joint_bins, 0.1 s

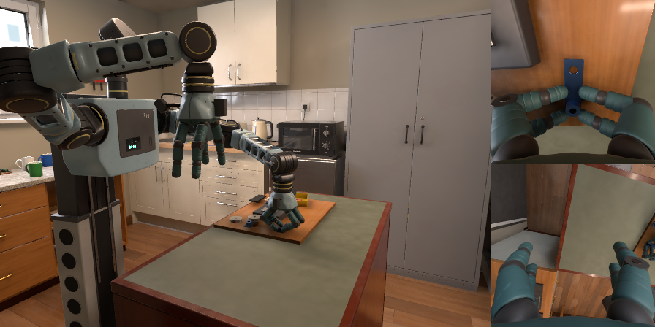R joints 128 59 -113 90 -71 101 119, 481 -339 1144, 0 0 -100, 0 100 0, 112, tips 19 -66 131, 19 66 131, -19 66 131, -19 -66 131. L joints 79 2 -97 44 -92 77 26, 578 38 865, 0 0 -100, 96 -29 0, 12, tips 19 14 108, 19 -14 108, -19 -14 108, -19 14 108. Torso joints 720. Base. Camera 730 -905 1253, -27 95 -18, 96 27 -1

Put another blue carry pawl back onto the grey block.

128 128 128 128 128 128 128 255 128 128 128 128 128 128 128 128 128 128 128 128 129 129 128 130 128 129 129 0 128 128 128 128 128 128 128 128 128 128 128 128 128 128 128 128
